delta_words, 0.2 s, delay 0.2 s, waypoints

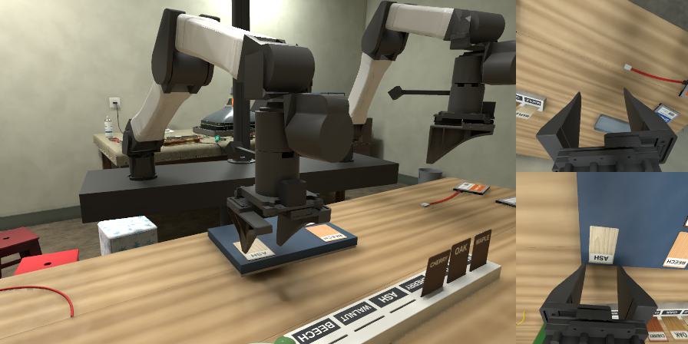R 7 210 457, 0 100 0, 91 0 42, 55. L 366 118 684, -1 100 2, 53 -1 85, 75. Camera 254, 0 22 98, 100 0 0

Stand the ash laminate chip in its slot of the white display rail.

R left 1 down 7 away 1 L down 1
